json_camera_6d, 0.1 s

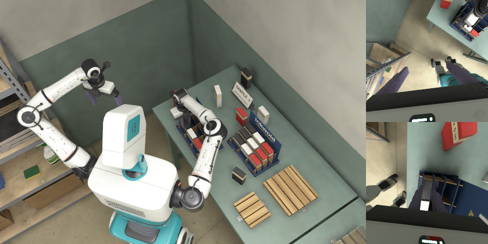R 14 12 1932, 9 53 84, 87 -45 19, 27. L -346 -77 1627, 8 53 84, 94 24 -24, 128. Base. Camera 1716, -8 -53 -84
{"right": {"position": [0.014, 0.012, 1.932], "rotation": [-0.477, -0.720, 0.505, 0.875, -0.445, 0.191], "gripper": 0.027}, "left": {"position": [-0.346, -0.077, 1.627], "rotation": [0.333, -0.813, 0.477, 0.939, 0.242, -0.242], "gripper": 0.128}, "base": [0.000, 0.000, 0.000]}

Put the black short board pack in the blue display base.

{"right": {"position": [0.014, 0.012, 1.932], "rotation": [-0.477, -0.720, 0.504, 0.875, -0.446, 0.191], "gripper": 0.042}, "left": {"position": [-0.346, -0.077, 1.627], "rotation": [0.333, -0.813, 0.477, 0.939, 0.242, -0.243], "gripper": 0.128}, "base": [0.000, 0.000, 0.000]}
